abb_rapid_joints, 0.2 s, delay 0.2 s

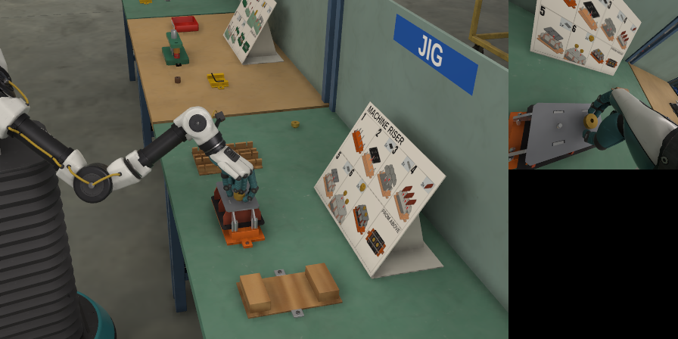R joints 42 31 83 5 -93 34, 561 -509 102, -1 0 -100, 69 -72 0, 31, tips 15 24 124, 23 70 126, 6 70 125, -10 40 64, -22 40 57. Torso joints 305. Base. Camera -2 -1754 960, 38 78 -50, 90 -43 1
MoveAbsJ [42.0,30.9,83.3,4.6,-93.0,34.3], vmax, fine, tool0;
g_MoveTo 31.1;
Set_thumb [15.4,23.9,124.5];
Set_index [23.3,70.3,125.7];
Set_middle [6.3,69.7,125.2];
Set_ring [-9.8,40.5,63.6];
Set_little [-21.8,40.0,56.6];
Set_torso [304.7];
Set_base [0.0,0.0,0.0];

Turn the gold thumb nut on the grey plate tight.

MoveAbsJ [40.3,44.3,81.8,45.9,-83.7,-6.9], vmax, fine, tool0;
g_MoveTo 30.9;
Set_thumb [15.2,24.5,124.2];
Set_middle [6.3,69.6,125.8];
Set_ring [-9.8,40.4,64.9];
Set_little [-21.6,39.8,58.9];
